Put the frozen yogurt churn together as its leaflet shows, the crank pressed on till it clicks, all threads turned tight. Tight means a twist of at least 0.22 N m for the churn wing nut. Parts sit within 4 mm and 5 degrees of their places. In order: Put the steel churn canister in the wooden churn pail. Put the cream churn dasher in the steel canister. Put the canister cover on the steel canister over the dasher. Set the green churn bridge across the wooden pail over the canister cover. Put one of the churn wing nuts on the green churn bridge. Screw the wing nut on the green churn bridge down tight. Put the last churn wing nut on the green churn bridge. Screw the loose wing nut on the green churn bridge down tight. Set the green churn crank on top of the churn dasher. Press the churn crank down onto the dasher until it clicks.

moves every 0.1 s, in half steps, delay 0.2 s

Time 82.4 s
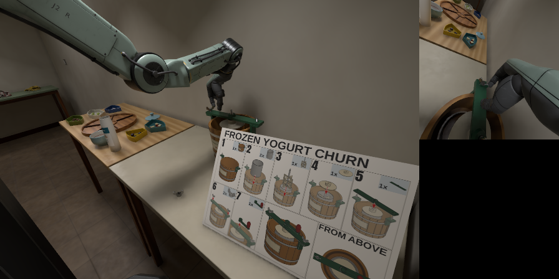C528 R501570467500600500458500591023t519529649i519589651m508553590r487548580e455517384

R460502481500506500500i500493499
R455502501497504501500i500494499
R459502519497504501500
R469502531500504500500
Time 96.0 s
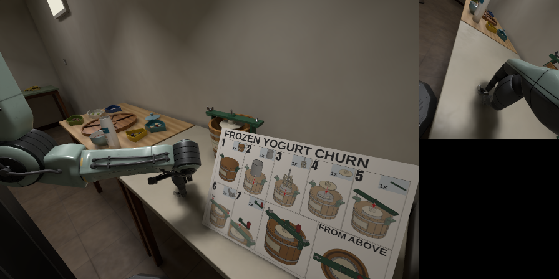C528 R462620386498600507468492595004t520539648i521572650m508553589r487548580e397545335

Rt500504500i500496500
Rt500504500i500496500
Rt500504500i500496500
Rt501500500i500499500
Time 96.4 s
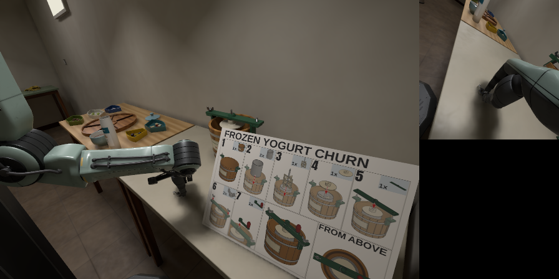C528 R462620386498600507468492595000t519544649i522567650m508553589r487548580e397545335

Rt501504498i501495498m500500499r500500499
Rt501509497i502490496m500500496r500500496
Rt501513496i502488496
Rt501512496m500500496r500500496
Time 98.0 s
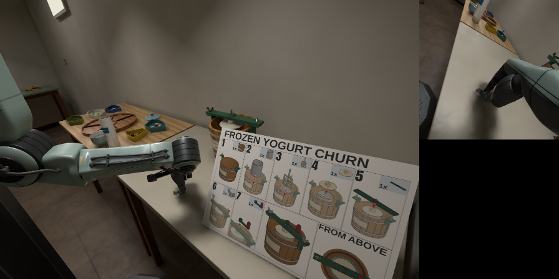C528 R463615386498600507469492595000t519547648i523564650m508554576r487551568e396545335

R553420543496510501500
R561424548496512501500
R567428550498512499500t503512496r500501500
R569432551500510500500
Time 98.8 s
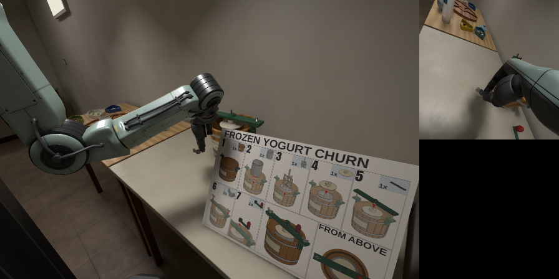C528 R486584404499600503482497598000t520547648i523564650m508554576r487552567e418544343

R587450542506504500500
R590454539508502501500
R593458536510500502500
R596466535510500502500
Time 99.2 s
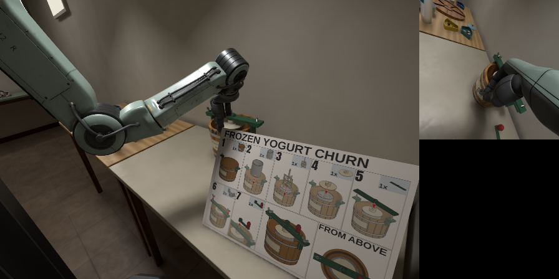C528 R507571415498600507487493599000t520547648i523564650m508554576r487552567e442536352

R596474535509500499500
R589482535504502499500
R584490533503502499500
R571502528503504499500
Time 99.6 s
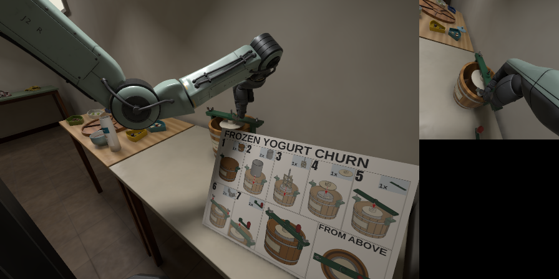C528 R525564422496599512486487598000t520547648i523564650m508554576r487552567e457527357

R552514521
R530516511501504498500
R511508504
hold
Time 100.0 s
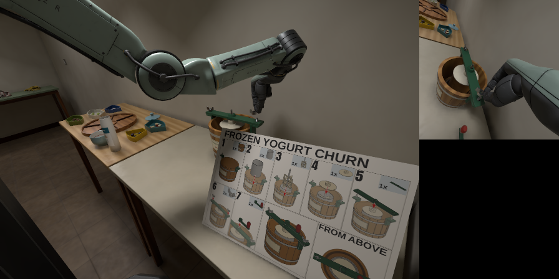C528 R541564429495599514489486598000t520547648i523564650m508554576r487552567e472514362

hold
hold
hold
hold
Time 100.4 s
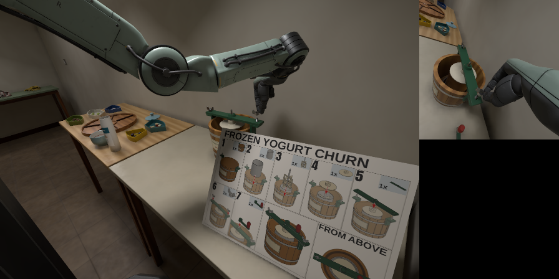C528 R543565429496599514490486598000t520547648i523564650m508554576r487552567e472513362

R501502498
Rt504512496i501489496
R500500500
hold
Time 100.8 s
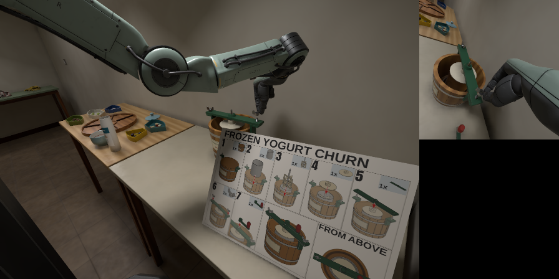C528 R543566429496599514490486598000t520547648i523564650m508554576r487552567e472513362

hold
R501506503498500499500
R501518504496500499500
R501522504
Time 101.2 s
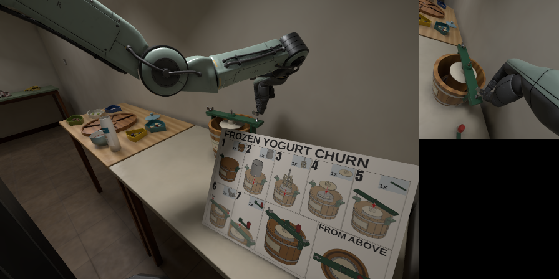C528 R543566429496599514490486598000t520547648i522564650m508554576r487552567e472513362

R501518503
R500512500
R500512500
R500510500
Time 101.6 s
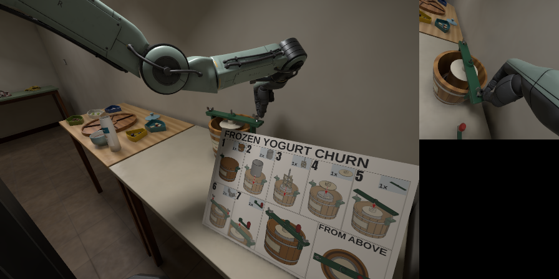C528 R543570430497599512490487599000t520547648i522564650m508554576r487552567e473512363

hold
hold
Rt502508497i501492497
Rt500502499i500498499
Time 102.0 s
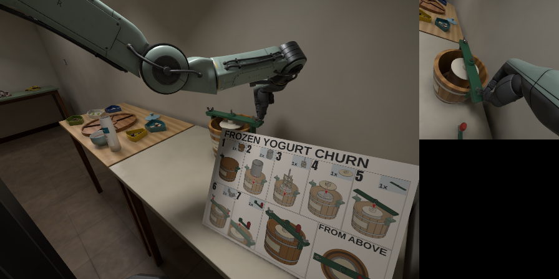C528 R543571430497599512490487599000t520547648i522564650m508554576r487552567e473512363

Rt500499500i500501500
hold
Ri500501500
Rt501499500i500501500
Rt500497500i499504500
Rt500492500i499509500m500500502r500498504
Rt500489500i499511500m500499509r500498506
Rt500488500i499512500m500500507r500499506
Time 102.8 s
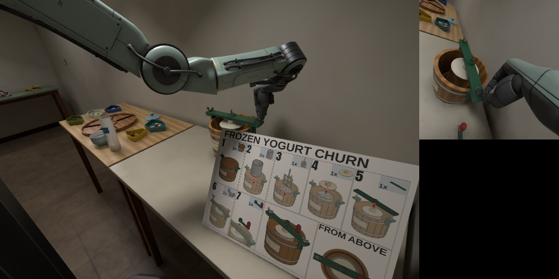C528 R543572430497599512490487599000t520543648i522568650m508554576r487552567e473512363

Rt500490500i499510500m500497506r500499507
Rt500494500m500498505r500499506
Ri499503500r500498505
Rm500502504
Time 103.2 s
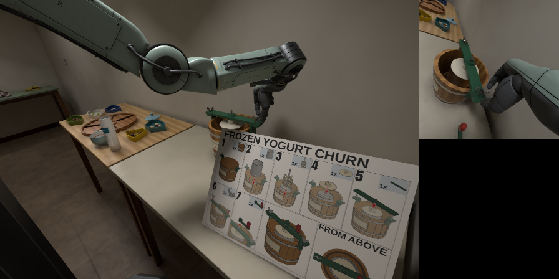C528 R543572430497599512490487599018t520530648i521582650m508552584r487550576e473512363

R501500498498500499500m500501502
R500498487496500499500
R501496479492500497500m499500501
R506496477488502498500
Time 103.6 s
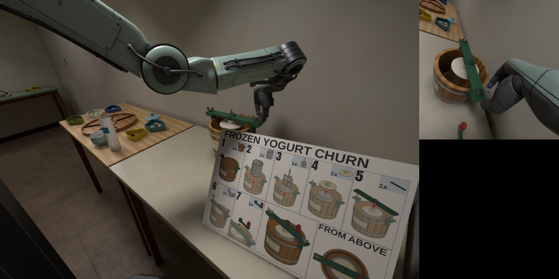C528 R543572429497599512490488599020t520528648i520584650m508552588r487548579e473512363

R509496480486506497500m500501501
R509496476488506498500
R502498467490506498500
R488500462494506498500
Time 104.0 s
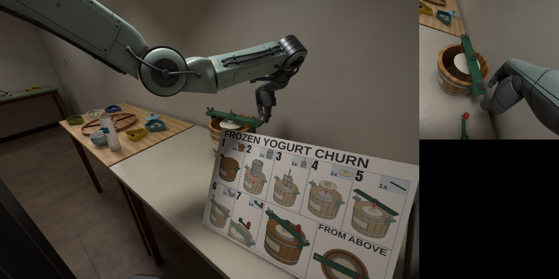C528 R545571424500600503492497600022t520528648i520586650m508552589r487548579e472513362

R474500467498506499500i500496499
R463500480500506500500
R456500497500506500500i501495499
R460502517499506502500i500496500
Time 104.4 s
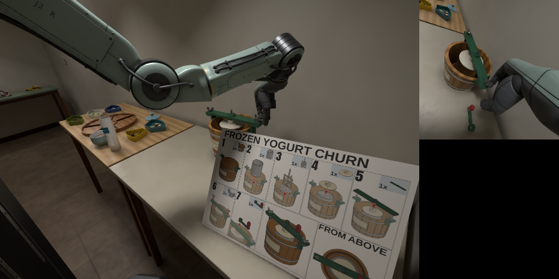C528 R541570417501600500497500600022t520528648i519586650m508553590r487548579e467519359

R469504531499504502500
R485502541500504500500
R501502543500506500500
R519502535500506500500i499504501
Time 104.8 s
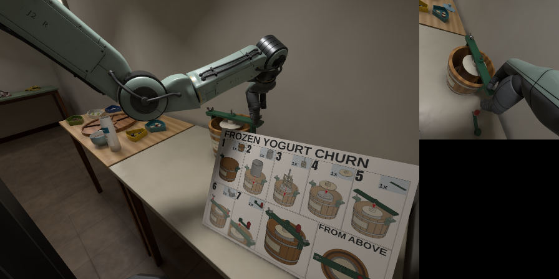C528 R534571421501600500502500600019t520528648i520579649m508553590r487548579e459525358

R533500525500504500500i499505501
R540500506500506500500i499506501
R540498489500508500500
R529500472501506498500i499504500
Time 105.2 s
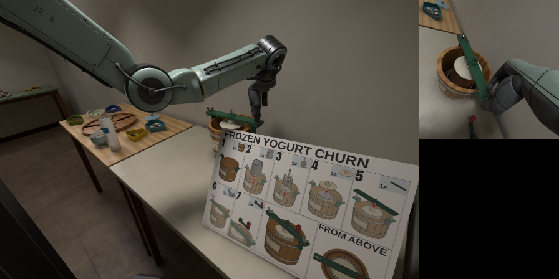C528 R540571427500600500506500600020t520528648i520582650m508553590r487548579e464520363

R516500461501506498500
R498500459500506500500
R482500462500506500500i500497499
R467500475500506500500i500495499
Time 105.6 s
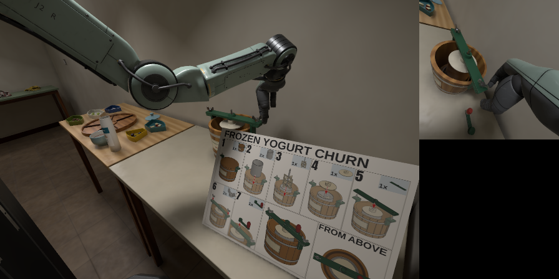C528 R543571420501600500511500599024t520528648i519589651m508553590r487548579e464521360

R457502489500506500500i501493499
R457502506500506500500i501493499
R462502522499504502500i501494499
R474502537499504502500i500497500
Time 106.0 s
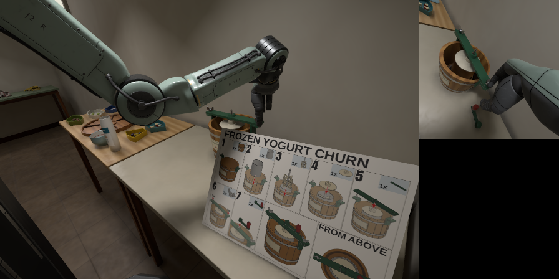C528 R537571417501600500516500599022t520528648i520585650m508553590r487548579e458527357

R492502546500506500500i500500501
R512502543500506500500i499502501
R527502531499504502500i499504501
R538500514500504500500i499505501
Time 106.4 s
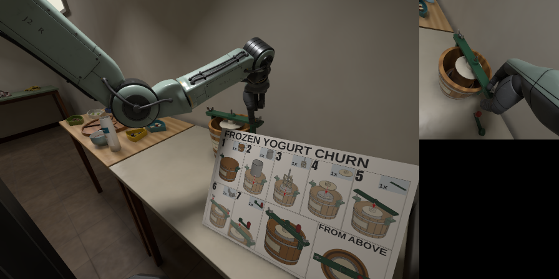C528 R533571424501600500520500598018t520528648i521578649m508553590r487548579e454529359

R539500497501506498500i499506501
R535500481501508498500i499506501
R524498468500506500500i499504500
R506500460500506500500
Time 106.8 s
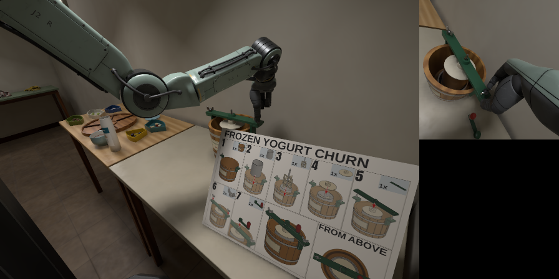C528 R540571427500600500524500597021t520528648i520583650m508553590r487548579e459524362

R489500460500506500500
R474502467500506500500i500497499
R463502480500506500500i500495499
R456500499500506500500i500494499
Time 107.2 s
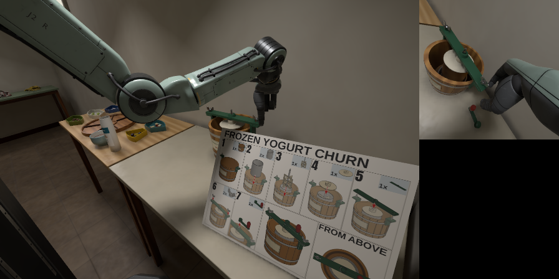C528 R541571418500600500529500596024t520528648i519589651m508553590r487548579e458526358

R458500515500506500500i501493499
R469502531497506501500i500494499
R482502543497504501500i500497500
R502502546500504500500
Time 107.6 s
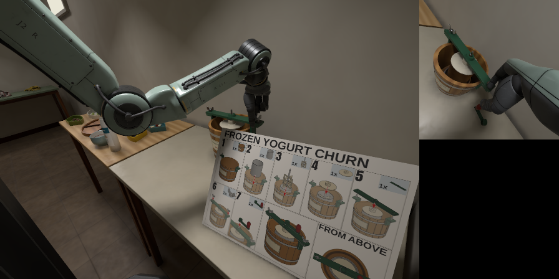C528 R533571419501600500534499594020t520528648i520582649m508553590r487548579e450532356

R520502539500506500500i499502501
R534500523500506500500i499505501
R540500506500506500500i499506501
R538500488500506500500i499506501
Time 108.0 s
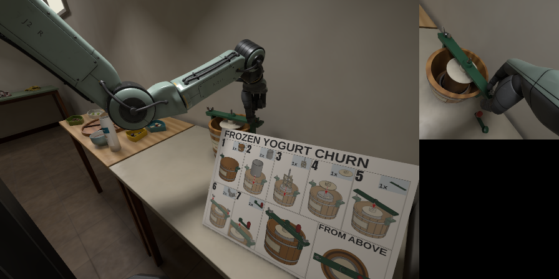C528 R534572427500600499538500593018t520528648i520579649m508553590r487548579e450530360

R530500475501506498500
R516500463501506498500i499503500
R498500459500506500500i499501500
R480500463500506500500i499499500
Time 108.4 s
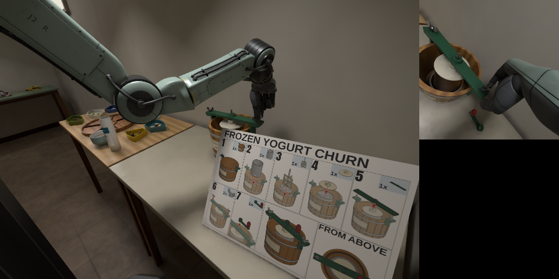C528 R541572424501600500542500591022t520528648i520586651m508553590r487548579e455527361

R467500473500506500500i500497500
R459502489500506500500i500495499
R457502506500506500500i500493499
R463502525499506502500i500493499
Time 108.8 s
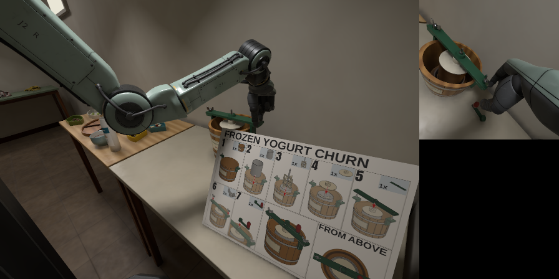C528 R537572417501600500546499589024t520528648i519589651m508553590r487548579e450531356

R475502538499504502500i500494499
R492502544500504500500
R510502542500506500500i499500500
R526502533500506500500i499503500
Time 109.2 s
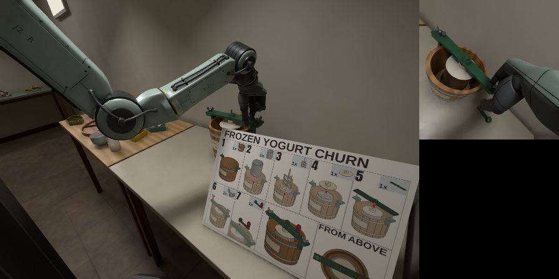C528 R530572422501600500550500586019t520528648i520580649m508553590r487548579e444534356

R538500518500506500500i499504501
R540500500500506500500i499506501
R536498483
R525498473i499505500
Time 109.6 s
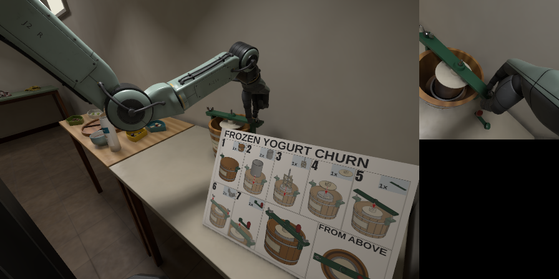C528 R536572428500600500554500584019t520528648i520580649m508553590r487548579e448531361

R513500475501502498500i499504500
R506500496
R498500516i499499500
R492498527i500498500
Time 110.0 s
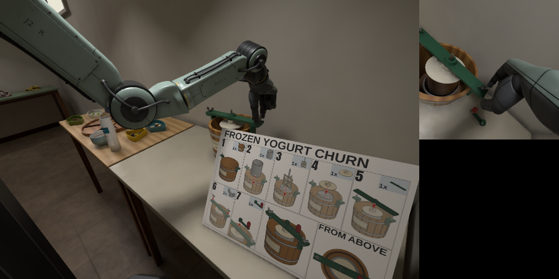C528 R541572424501600500556499583023t520528648i519587650m508553590r487548579e451530360

R488500526i500497500
R491500514
R497500503
Ri500499500
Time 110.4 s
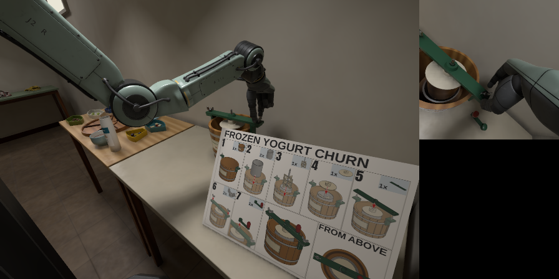C528 R539572429501600500556500583022t520528648i520585650m508553590r487548579e451529362

hold
Rt500501500i500498500
Rt500505500i501494500
Rt500508500
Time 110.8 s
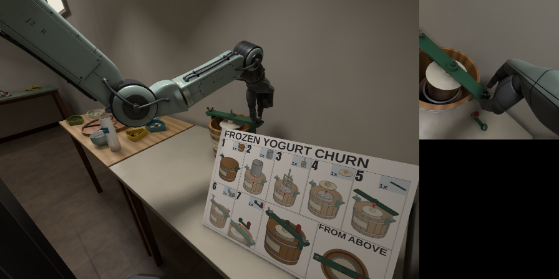C528 R539572429501600500556499583021t520528648i520584650m508553590r487548579e451529362

Rt500509500i501494500
Rt500503500i501495500
Rt500503500i500496500
Rt500501499i500497499
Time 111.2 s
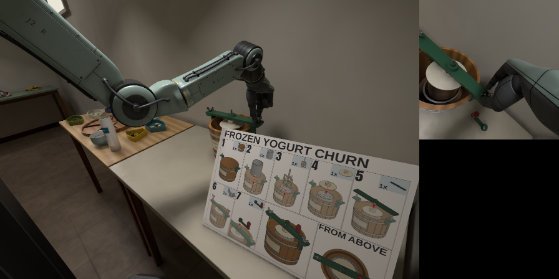C528 R539572429501600500556499583010t520536648i521578650m508553590r487548579e451529362

Rt500503499i500496499m500500497r500501498
Rt500501500i500499500m499500500r500500501
Ri500499500m500500499r500501500
Rt500501500i500499500m500500498r500500498
Rt500499500i500501500m500500501r500500501
R500500500500504500500t500501500i500499500m500500501r500500501
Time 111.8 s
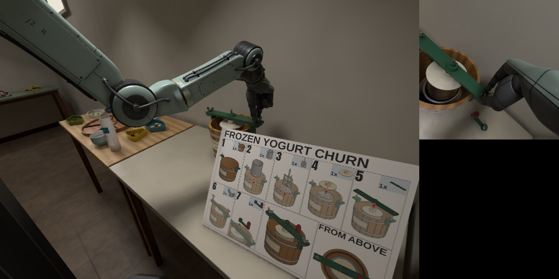C528 R539572429501600500556499583005t520538648i521573650m508553588r487549579e451530362

R499502497500516500500t500502500i500498500m500500499r500500499
R499502497500528500500m500500496r500500496
R498500499500534500500t500499501i500502501m500500501r500500501
R500500500500538500500
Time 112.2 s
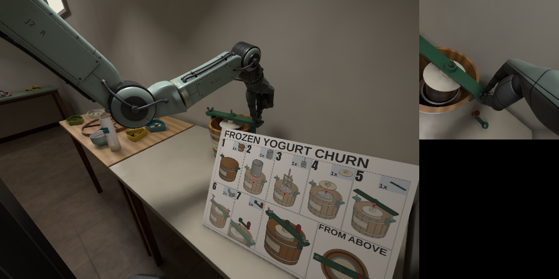C528 R539572429501600500563500578003t520540648i521571650m508553587r487549578e450530362

R500502500500548500500r500500503
R500500500500556500500i500501500
R499498502500562500500
R499500502500564500500t500501499
